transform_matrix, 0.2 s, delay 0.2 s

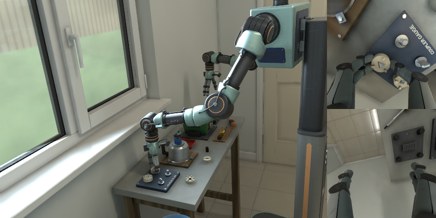R 598 -368 164, 0 0 -100, 0 100 0, 126, tips 0 -75 146, 12 74 147, -12 74 147. L 470 468 37, 1 0 -100, -76 65 -1, 32, tips 0 25 144, 12 -24 146, -12 -25 146. Base. Camera -322 1400 745, 57 -75 -33, -81 -57 -10
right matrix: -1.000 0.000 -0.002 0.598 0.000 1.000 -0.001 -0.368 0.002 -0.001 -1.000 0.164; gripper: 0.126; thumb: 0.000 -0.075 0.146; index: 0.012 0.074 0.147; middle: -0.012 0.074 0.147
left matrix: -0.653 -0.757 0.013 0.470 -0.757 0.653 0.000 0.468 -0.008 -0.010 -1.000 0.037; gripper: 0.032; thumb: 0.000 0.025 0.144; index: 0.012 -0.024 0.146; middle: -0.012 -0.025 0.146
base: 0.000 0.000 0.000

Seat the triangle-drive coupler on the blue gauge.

right matrix: -1.000 0.000 -0.001 0.598 0.000 1.000 -0.001 -0.367 0.001 -0.001 -1.000 0.164
left matrix: -0.653 -0.757 0.012 0.469 -0.757 0.653 0.001 0.469 -0.009 -0.009 -1.000 0.041; gripper: 0.038; thumb: 0.000 0.028 0.144; index: 0.012 -0.028 0.146; middle: -0.012 -0.028 0.146
